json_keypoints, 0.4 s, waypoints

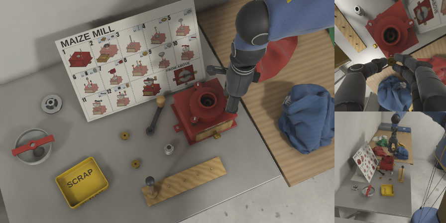R 585 -331 174, 0 1 -100, 75 -67 -1, 13, tips 0 -18 176, 15 18 178, -15 16 177. Base. Camera 249 66 1213, 35 -19 -92, -50 -86 -1
{"arm": {"points": [584.9, -331.5, 294.2, 572.4, -319.5, 174.3, 597.1, -341.6, 174.1], "thumb": [0.0, -18.3, 175.7], "index": [15.2, 18.4, 177.5], "middle": [-15.2, 16.2, 177.1]}, "base": [0.0, 0.0, 0.000]}

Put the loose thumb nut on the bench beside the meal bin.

{"arm": {"points": [561.8, -335.1, 305.3, 559.6, -325.1, 185.3, 563.8, -344.6, 185.3], "thumb": [0.0, -6.9, 171.1], "index": [15.2, 9.0, 174.2], "middle": [-15.2, 10.3, 174.6]}, "base": [-0.1, 0.0, 0.000]}
